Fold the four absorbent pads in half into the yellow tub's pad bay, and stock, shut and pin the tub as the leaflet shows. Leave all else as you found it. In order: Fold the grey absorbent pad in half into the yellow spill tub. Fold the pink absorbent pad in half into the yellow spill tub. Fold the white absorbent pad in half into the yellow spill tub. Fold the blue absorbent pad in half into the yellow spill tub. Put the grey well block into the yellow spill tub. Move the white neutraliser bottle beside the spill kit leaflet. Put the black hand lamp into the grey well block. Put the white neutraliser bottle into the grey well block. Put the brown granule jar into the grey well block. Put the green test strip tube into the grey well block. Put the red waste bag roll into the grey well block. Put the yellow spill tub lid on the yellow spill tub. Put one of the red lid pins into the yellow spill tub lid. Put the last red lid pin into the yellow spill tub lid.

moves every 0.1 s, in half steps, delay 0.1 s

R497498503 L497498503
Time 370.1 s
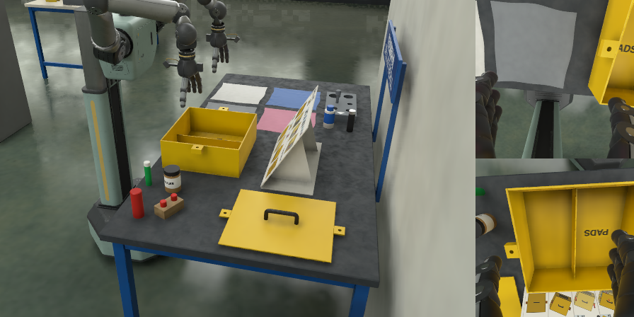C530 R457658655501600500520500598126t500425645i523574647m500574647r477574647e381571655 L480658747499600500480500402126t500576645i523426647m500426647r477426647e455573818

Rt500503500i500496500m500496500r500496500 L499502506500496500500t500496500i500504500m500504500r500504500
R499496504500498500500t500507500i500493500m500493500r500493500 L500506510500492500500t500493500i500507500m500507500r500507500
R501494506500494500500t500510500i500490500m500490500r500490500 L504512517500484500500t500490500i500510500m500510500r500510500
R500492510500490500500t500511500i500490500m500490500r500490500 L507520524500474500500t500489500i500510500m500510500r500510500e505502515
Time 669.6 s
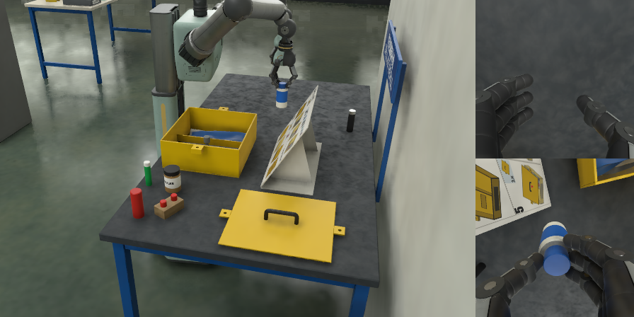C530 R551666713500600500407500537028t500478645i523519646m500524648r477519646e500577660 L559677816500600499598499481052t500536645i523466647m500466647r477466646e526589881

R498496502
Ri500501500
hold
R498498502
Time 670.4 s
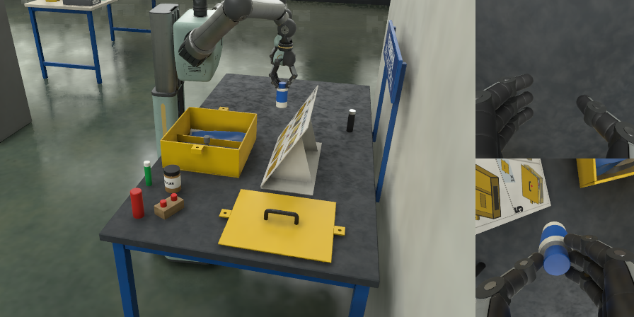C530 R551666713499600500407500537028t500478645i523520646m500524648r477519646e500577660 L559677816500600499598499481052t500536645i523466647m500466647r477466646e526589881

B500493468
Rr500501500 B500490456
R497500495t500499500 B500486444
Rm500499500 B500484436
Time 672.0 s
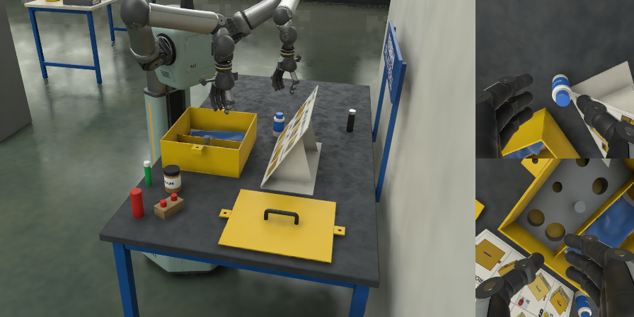C530 R490666645500600500445500584024t500478645i523520646m500520647r477520646e418577631 L555677725500600499570499428052t500536645i523466647m500466647r477466646e566589798

hold
hold
hold
R499500494t500501500m500499500 L512500501500498500500e496492499
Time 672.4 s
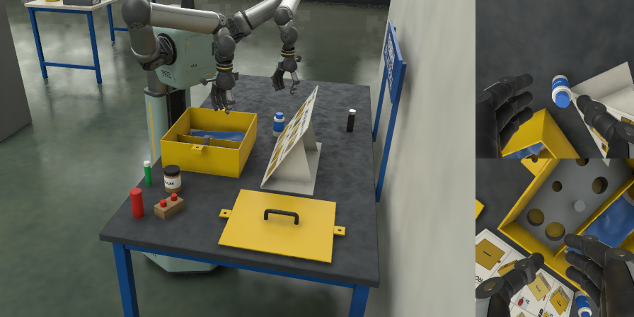C530 R490666646499600500445500583024t500478645i523520646m500520647r477520646e419577631 L555677725500600499570499428052t500536645i523466647m500466647r477466646e566589798

R501502488t500502499 L530502503500496500500e493488503
R505504479t500506498i500498499m500497499r500498499 L558504507500492500500e497496503
R507504469t500501500i500501500m500499500r500501500 L580506508500490500500e503508503
R508504465t500504499i500499500m500498499r500499500 L593508507500490500500
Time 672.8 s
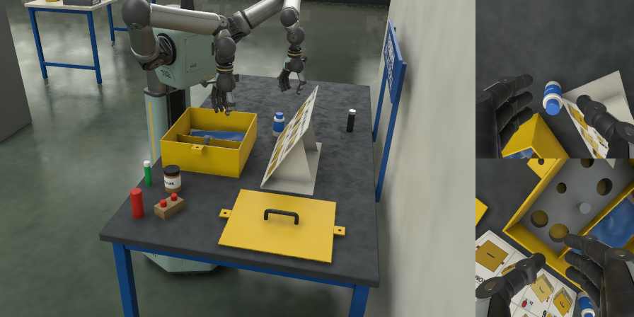C530 R491667642499600500445500583020t500481644i523519646m500519646r477519646e419578631 L564678726500600499573500431052t500536645i523466647m500466647r477466646e565587799

R508508463t500506498i500497500m500496499r500497500 L597508508500488500500
R505514470t500508497i500495499m500495499r500495499 L597506508500488498500
R503522478t500497502i500501501m500502501r500501501 L597508508500488498500
R501526488i500502501m500503501r500501501 L595506507500488498500
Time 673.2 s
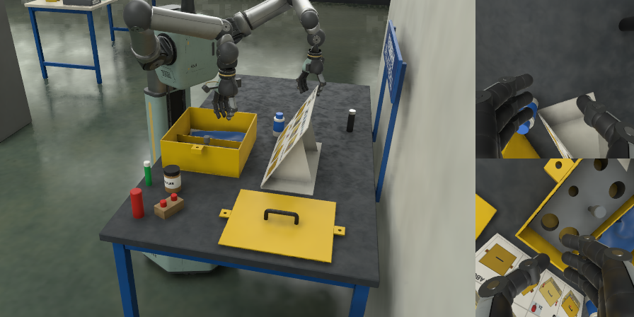C530 R493669635499600500445499583011t500486642i523516645m500515645r477516646e420580629 L586680727499600499578500438052t500536645i523466647m500466647r477466646e567591798

R499528496r500502501 L599508508500488498500
R498526500t500497501 L597508508498488498500
R498526500 L591510506500490498500
R498528500 L584512501500492498500
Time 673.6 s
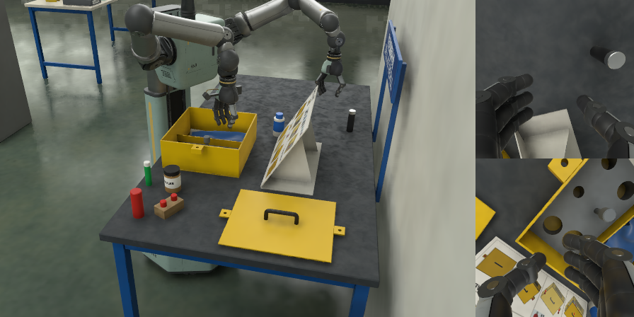C530 R493676633499600500445499583020t500480645i523518647m500518646r477518647e422583627 L607682728499600499584500445052t500536645i523466647m500466647r477466646e569593793

R500528500 L575516495500494498500
R498528500 L564518488
R498528500 L555520486498498498500
R498526500e511510496 L544522485
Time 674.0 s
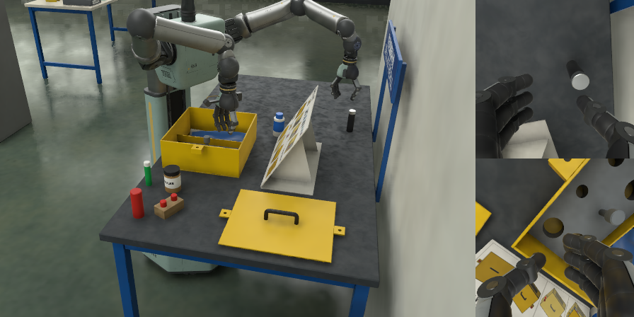C530 R494682633499600500445500583020t500480645i523519647m500518646r477518647e423586626 L624686727499600499586500448052t500536645i523466647m500466647r477466646e571598781

R498524500e511506498 L538520486
R498518500 L527514490
R498510500 L516508493
hold
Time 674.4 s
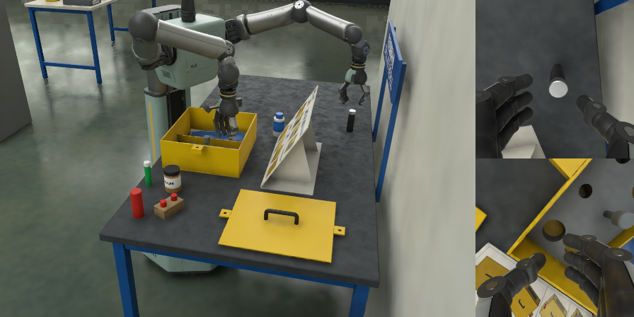C530 R494687632499600500445500583020t500480645i523519647m500518646r477518647e425587625 L631691724500600499586500448052t500536645i523466647m500466647r477466646e571603771

R498500502
L498498502
hold
hold
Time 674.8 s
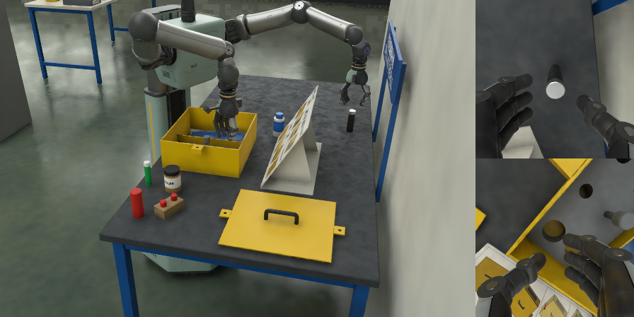C530 R494687632499600500445500583020t500480645i523519647m500518646r477518647e425588625 L632691724500600498586499449052t500536645i523466647m500466647r477466646e571604769

hold
R498498502
L496500501t500496500i500503500m500504500r500503500
L496502501i500502500m500502500r500501500
L496508501t500488498i500506499m500506499r500506499
L498516500t500498500i500502500m500502500r500502500
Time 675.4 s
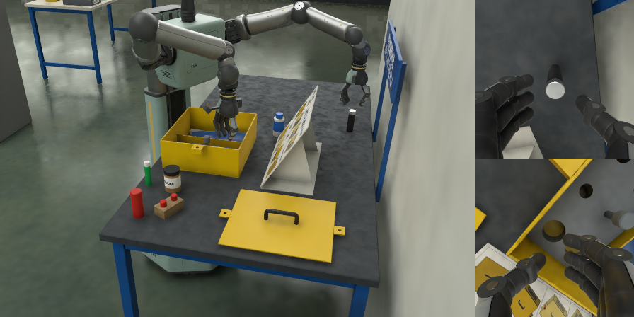C530 R494687632499600500445500583020t500480645i523519647m500518646r477518647e425588625 L632691724500600499586499448048t500534645i523467647m500468647r477468646e571604769

L498520500t500494499i500504500m500504500r500504500
L497520497t500503501i500500501m500500501r500500501
L496520499m500499500e507528489
L496522499i500499500m500499500e507530487
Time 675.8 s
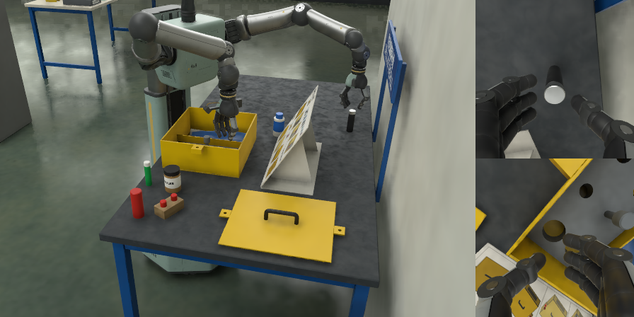C530 R494687632499600500445500583020t500480645i523519647m500518646r477518647e425588625 L632696723500600499586499449040t500529644i523471647m500471647r477471646e572606769

L496522499t500502500e505524489
L496520499
L496516499
L496510501
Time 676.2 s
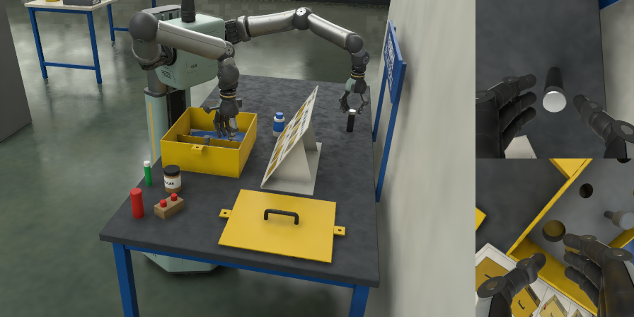C530 R494687632499600500445500583020t500480645i523519647m500518646r477518647e425588625 L632701722500600499586499449044t500531645i523470647m500470647r477470647e573611769

L496506501
hold
L498498500
hold
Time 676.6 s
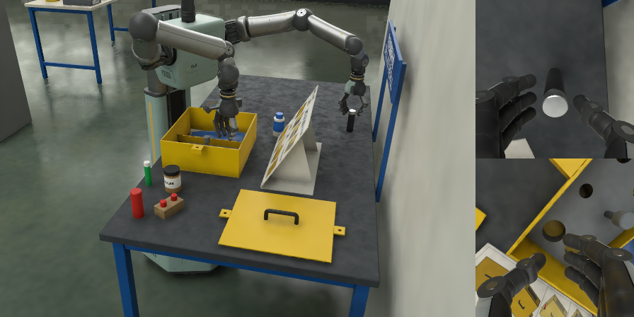C530 R494687632499600500445500583020t500480645i523519647m500518646r477518647e425588625 L632703722500600499586499449044t500532645i523470647m500470647r477470647e574612769

hold
Lt500496500i500504500m500504500r500504500
Lt500495500i500505500m500505500r500506500
Lt500495500i500505500m500505500
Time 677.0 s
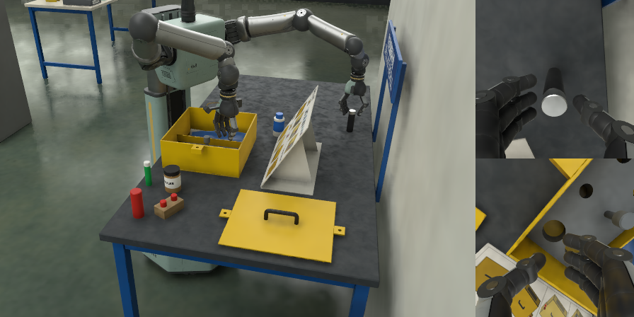C530 R494687632499600500445500583020t500480645i523519647m500518646r477518647e425588625 L632703722500600499586499449041t500531645i523472647m500472647r477472647e574612769

Lt500495500i500505500m500505500r500506500
Lt500495500i500505500m500505500r500506500
Lt500495500i500505500m500505500r500506500
Lt500495500i500505500m500505500r500506500
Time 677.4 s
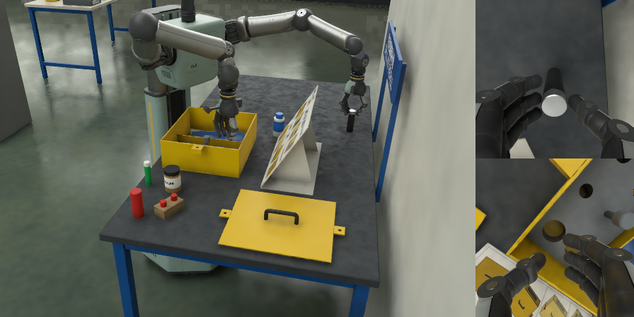C530 R494687632499600500445500583020t500480645i523519647m500518646r477518647e425588625 L632703722500600499586499449030t500525645i523478647m500478647r477479647e574612769

Lt500495500i500505500m500502500r500506500
Lt500501500i500505500m500500499r500506500
Lt500501500i500505500r500506500
Li500505500r500506500
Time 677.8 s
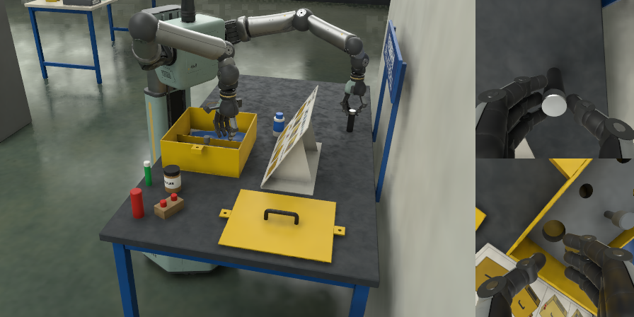C530 R494687632499600500445500583020t500480645i523519647m500518646r477518647e425588625 L632702722500600499586499449028t500523645i523483647m500478647r477486647e574612769

Li500505500r500506500
Li500505500m500499500r500506499
Li500505500r500506500
Li500505500
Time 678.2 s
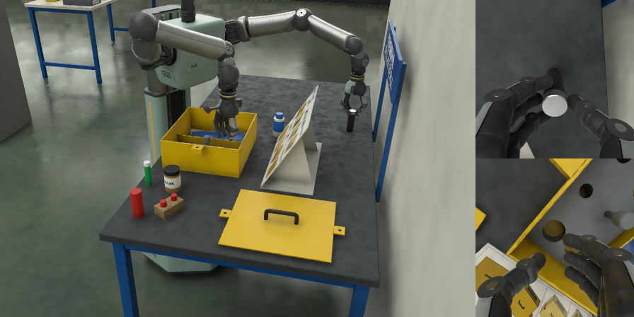C530 R494687632499600500445500583020t500480645i523519647m500518646r477518647e425588625 L632703722500600499586499449029t500524645i523489647m500477646r477492647e574612769

Li500505500r500503500
Lt500499500i500503500r500501500
Lt500491497i500503498m500504499r500504498
Lt500498500i500502500m500501501r500501500
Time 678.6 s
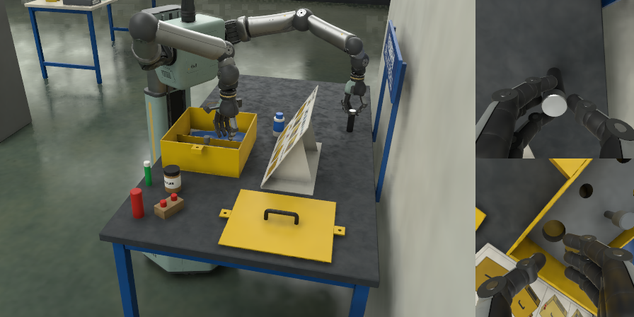C530 R494687632499600500445500583020t500480645i523519647m500518646r477518647e425588625 L632703722500600499586499449029t500523645i523493647m500477646r477495647e574612769

Lt500499500i500501500m500499500r500501500
Lt500494498i500503499m500505499r500503499
Lt500486495i500506497m500509497r500507497
Lt500482493i500508496m500511497r500509496
Lm500512496r500507496
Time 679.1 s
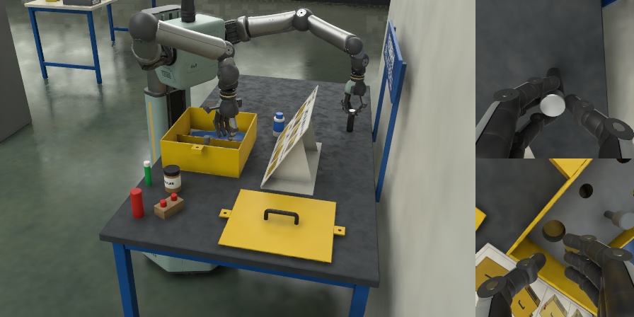C530 R494687632499600500445500583020t500480645i523519647m500518646r477518647e425588625 L632703722500600499586499449025t500519644i523497645m500477647r477499646e574612769

Li500505499m500515496r500505498
Lt500488495i500503499m500518495
hold
Lm500519495
